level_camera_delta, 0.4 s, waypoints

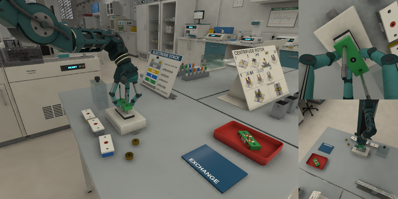R -94 295 636, -5 100 -2, -88 -3 47, 38, tips 0 -25 150, 29 17 153, -20 12 150. Base. Camera 385, 0 41 91, 100 0 0

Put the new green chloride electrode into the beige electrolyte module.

R500521500500501500486t500505498i484491494m507495496 B500500500
